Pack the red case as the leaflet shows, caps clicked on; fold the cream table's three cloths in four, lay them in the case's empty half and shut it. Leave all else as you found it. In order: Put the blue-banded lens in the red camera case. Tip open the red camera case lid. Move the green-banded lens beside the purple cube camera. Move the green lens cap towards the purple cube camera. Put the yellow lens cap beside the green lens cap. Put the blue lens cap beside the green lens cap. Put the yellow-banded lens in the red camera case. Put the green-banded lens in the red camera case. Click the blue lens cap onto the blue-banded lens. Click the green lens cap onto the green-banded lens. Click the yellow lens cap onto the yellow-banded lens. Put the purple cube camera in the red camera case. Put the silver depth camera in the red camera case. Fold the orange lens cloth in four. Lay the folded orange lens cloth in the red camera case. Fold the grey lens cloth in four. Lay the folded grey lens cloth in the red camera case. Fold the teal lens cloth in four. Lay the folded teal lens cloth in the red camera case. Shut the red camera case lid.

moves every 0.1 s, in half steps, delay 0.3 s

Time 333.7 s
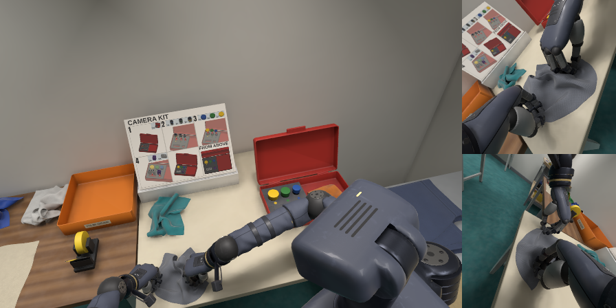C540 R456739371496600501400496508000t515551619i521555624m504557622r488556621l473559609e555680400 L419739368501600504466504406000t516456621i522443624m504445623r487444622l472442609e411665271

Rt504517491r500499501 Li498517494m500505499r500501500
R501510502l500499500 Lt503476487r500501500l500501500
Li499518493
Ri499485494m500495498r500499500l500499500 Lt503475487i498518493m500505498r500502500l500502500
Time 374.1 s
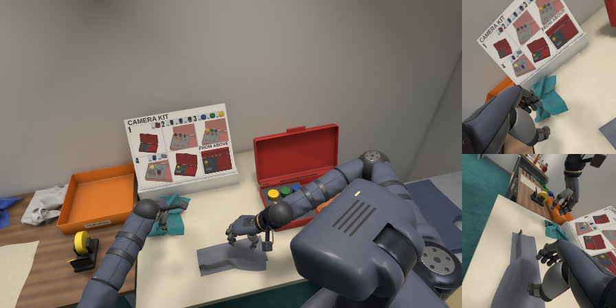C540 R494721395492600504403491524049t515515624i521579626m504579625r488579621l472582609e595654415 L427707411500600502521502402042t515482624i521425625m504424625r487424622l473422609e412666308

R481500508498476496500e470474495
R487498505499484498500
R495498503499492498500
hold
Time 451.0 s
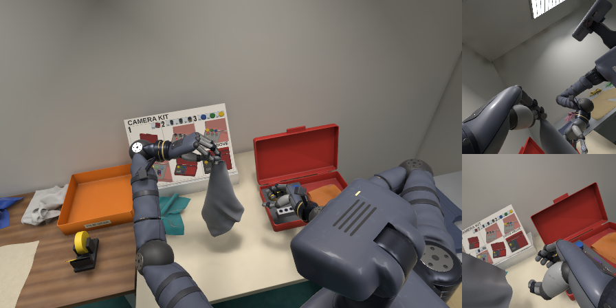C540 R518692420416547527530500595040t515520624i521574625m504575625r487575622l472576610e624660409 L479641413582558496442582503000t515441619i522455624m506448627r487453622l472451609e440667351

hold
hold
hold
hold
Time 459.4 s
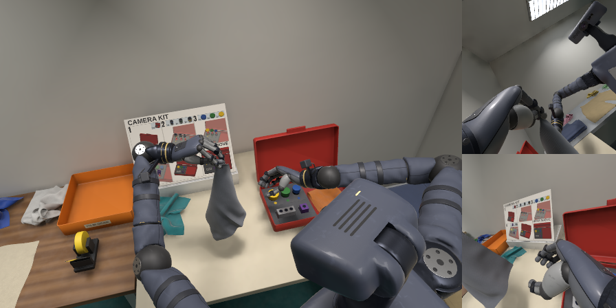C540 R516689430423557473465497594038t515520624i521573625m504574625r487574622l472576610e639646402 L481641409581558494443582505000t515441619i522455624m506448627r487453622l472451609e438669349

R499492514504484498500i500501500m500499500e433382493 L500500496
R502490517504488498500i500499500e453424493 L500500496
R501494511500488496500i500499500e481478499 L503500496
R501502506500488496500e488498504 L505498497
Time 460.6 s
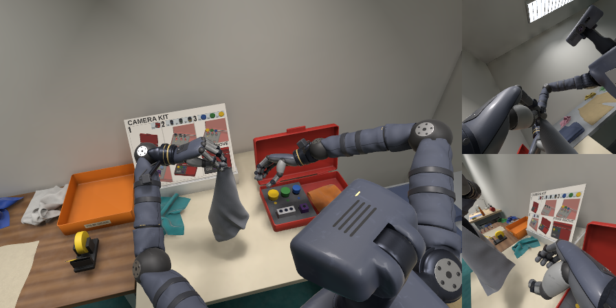C540 R515686436443563448431497572036t515521624i521572625m504573625r487574622l472576610e618621403 L483641406582557491443582506000t515441619i522455624m506448627r487453622l472451609e438671348

R482498501503468496500e460528519 L504500491500502500500
R477498494505468497500e460532519 L505500493
R474500489506468499500e460536519 L505498493500502500500
R471502484504468500500e457536516 L505498493
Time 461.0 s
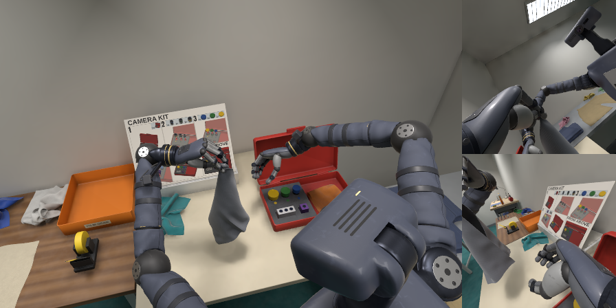C540 R513685438462567436414500551036t515521624i521573625m504573625r487574622l472576610e607625408 L484641404581557490443582507000t515441619i522455624m506448627r487453622l472451609e438672348

R469502480504468500500e450530513 L505500493500502500500
R467502481504466500500e441528509 L505500493500502500500
R467502481506466499500e434520504 L505500493500502500500
R467504481506468499500 L504500491500502500500
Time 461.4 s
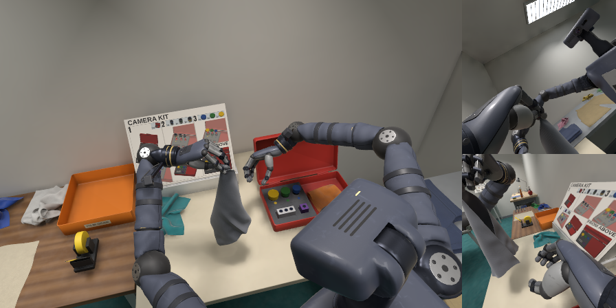C540 R508685435479570432404499528036t515521624i521573625m504573625r487574622l472576610e598632411 L485641403581557489443582508000t515441619i522455624m506448627r487453622l472451609e438673347

R468502479504468500500 L504500491
R468502479504468500500 L505498493500502500500
R467504481504468500500 L505498493
R467502481504468500500e423542487 L507500492500502500500
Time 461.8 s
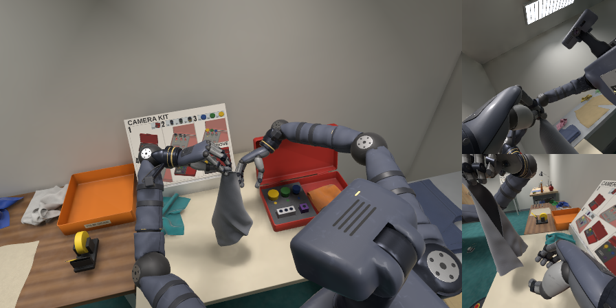C540 R501686430496573431400499504036t515521624i521573625m504573625r487574622l472576610e583637412 L486641401581558488443582508000t515441619i522455624m506448627r487453622l472451609e437674347

R468504479506466499500 L504500491500502500500
R471504479506468499500 L503500494500502500500
R475500484504476500500 L503500494
R484500488502486499500
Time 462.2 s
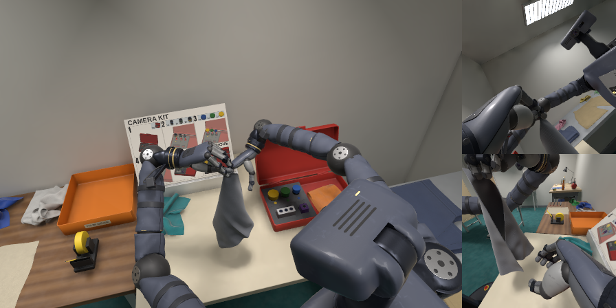C540 R496686427511575435402499483036t515521624i521573625m504573625r487574622l472576610e570642410 L488641400581558487443582509000t515441619i522455624m506448627r487453622l472451609e437675346

R494500494500492500500
R501500497e487508493
R502500499
hold
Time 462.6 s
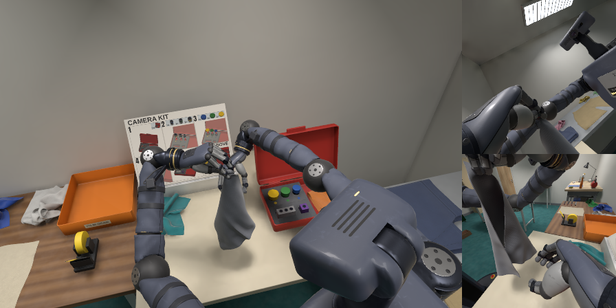C540 R492687424521577439406500467036t515521624i521573625m504573625r487574622l472576610e551652402 L488641399581558486443582510000t515441619i522455624m506448627r487453622l472451609e437675346

hold
hold
hold
hold
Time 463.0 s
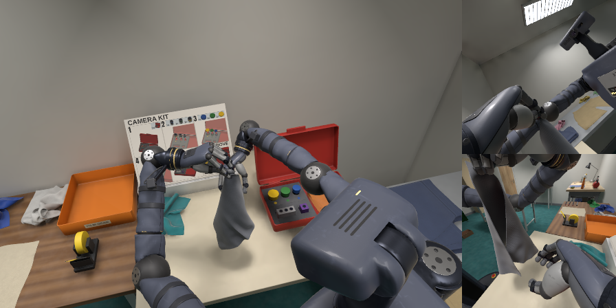C540 R492687424521576439406500467036t515521624i521573625m504573625r487574622l472576610e551652402 L488641399581558486443582509000t515441619i522455624m506448627r487453622l472451609e437675346

hold
hold
hold
hold
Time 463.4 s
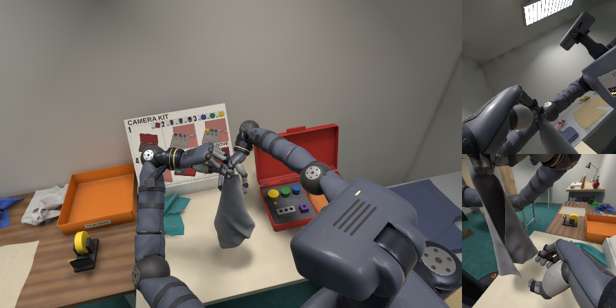C540 R492687424521576439406500467036t515521624i521573625m504573625r487574622l472576610e551652402 L488641399581558486443582509000t515441619i522455624m506448627r487453622l472451609e437675346

hold
hold
hold
hold
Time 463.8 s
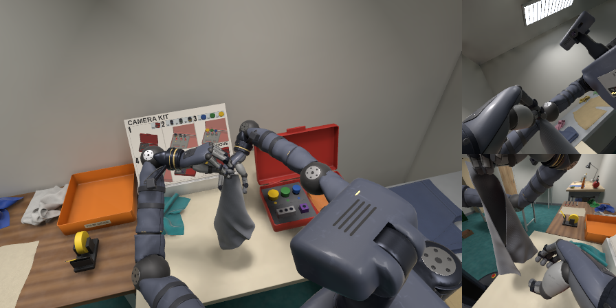C540 R492687424521576439406500467036t515521624i521573625m504573625r487574622l472576610e551652402 L488641399581558486443582509000t515441619i522455624m506448627r487453622l472451609e437675346

hold
Rm500499500r500499500
R504502495500502500500i500499500l501499500
R509504488500504500500i500500501r500499500
R518504483500504500500t500505500i500498500m500499500
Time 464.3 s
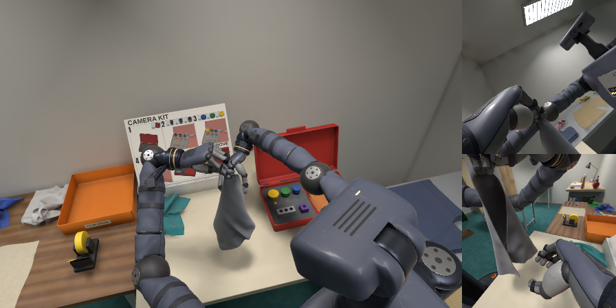C540 R492687424521576439406500467036t515521624i521573625m504573625r487574622l472576610e551652402 L488641399581558486443582509000t515441619i522455624m506448627r487453622l472451609e437675346

R520506478500506500500t500499500i500499500r500499500l500499500
R519506476501506502500t500501500
R518506474501506502500
R514508475
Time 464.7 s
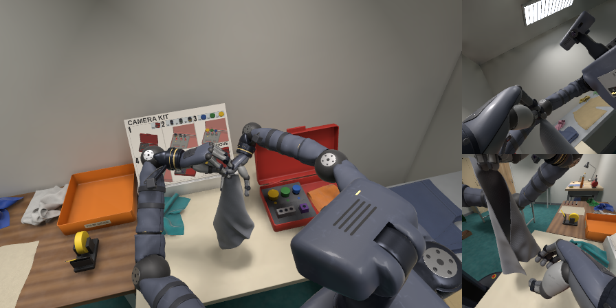C540 R494688421520576439405500469033t515523624i521572626m504572625r487573622l473575610e562645407 L488641399581558486443582509000t515441619i522455624m506448627r487453622l472451609e437675346

R511510474i500499500r500499500l500499500
R510512472m500499500
R509510475
R507508480
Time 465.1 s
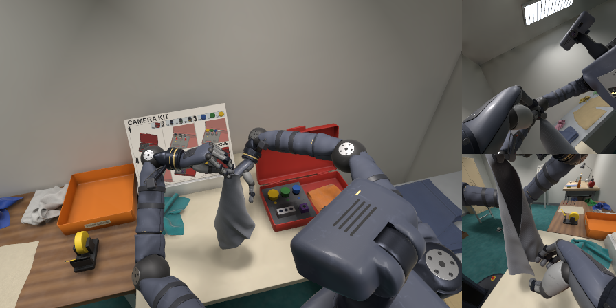C540 R498690415518577438404500472033t515523624i521571625m504571625r487572621l473574610e575639411 L488641399581558486443582509000t515441619i522455624m506448627r487453622l472451609e437675346

R504504486
R501502493
hold
hold
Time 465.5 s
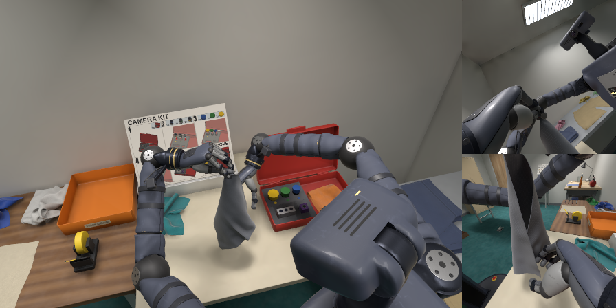C540 R499692411518577438404500472032t515523624i521570625m504570625r487571621l473573610e579638411 L488641399581558486443582509000t515441619i522455624m506448627r487453622l472451609e437675346

hold
Rt500504500i500495500m500495500r500495500l500496500
hold
Rt500504500i500495500m500495500r500495500l500496500
Rt500504500i500494500m500495500r500495500l500495500
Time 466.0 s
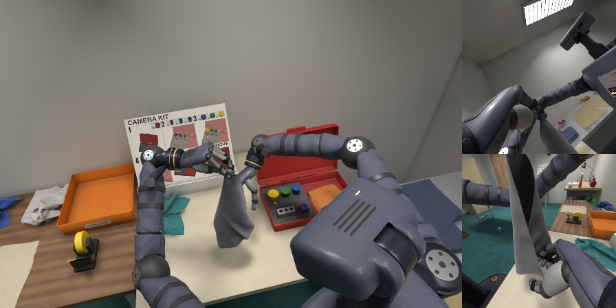C540 R499692410517577438404500472031t515523624i521570626m504569625r487570621l473572610e579638411 L488641399581558486443582509000t515441619i522455624m506448627r487453622l472451609e437675346

Rt500504500i500495500m500495500r500495500l500495500
Rt500504500i500494500m500495500r500495500l500494500
Rt500504500i500494500m500495500r500495500l500494500
Rt500504500i500494500m500495500r500495500l500494500
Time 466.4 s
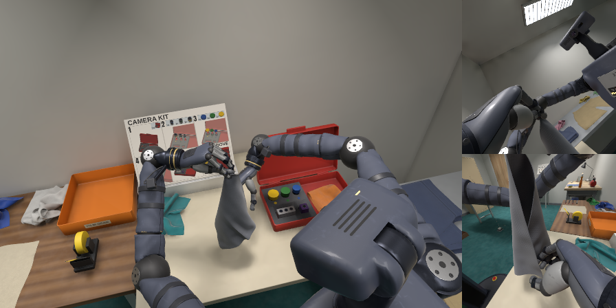C540 R499692410518577438404500472018t515529624i521562626m504562625r487563622l472566610e579638411 L488641399581558486443582509000t515441619i522455624m506448627r487453622l472451609e437675346

Rt500504500i500494500m500495500r500495500l500494500
Rt500504500i500494500m500495500r500495500l500494500
Rt500504500i500494499m500495500r500495500l500494499
Rt500504500i500493498m500495500r500495500l500494499
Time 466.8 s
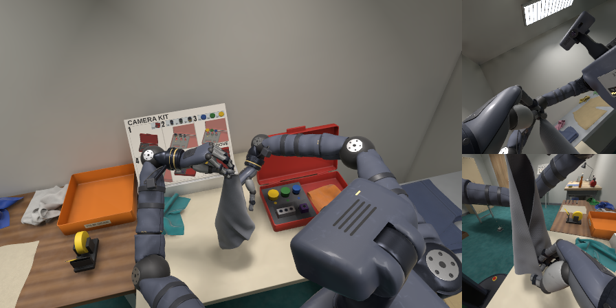C540 R499692410518577438404500472008t515533624i521556626m504557625r487558622l472560610e579638411 L488641399581558486443582509000t515441619i522455624m506448627r487453622l472451609e437675346

Rt500504500m500494500r500495500l500494500
Rt500505500m500495500r500495500
Rt500506500
hold
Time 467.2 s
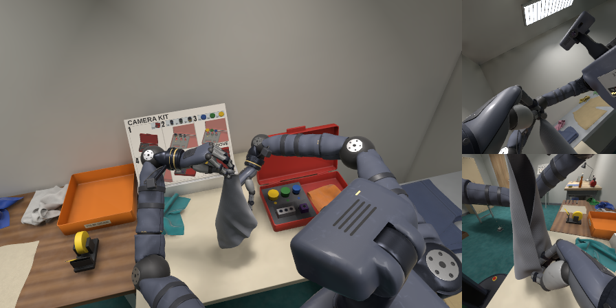C540 R499692410518577438404500472000t515536625i521551625m504550626r487551622l472551609e579638411 L488641399581558486443582509000t515441619i522455624m506448627r487453622l472451609e437675346

Rt501516494i499492497m501495497
Rt503529487i498485494m501491495
Rt505538480i497479490m501488493
hold
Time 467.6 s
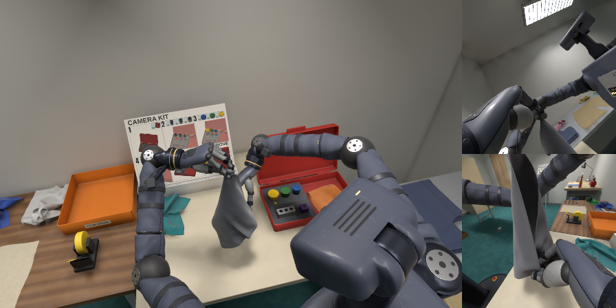C540 R499692410518577438404500472000t515537626i522551626m504549627r487547622l472549610e579638411 L488641399581558486443582509000t515441619i522455624m506448627r487453622l472451609e437675346

hold
hold
Ri497479490
hold
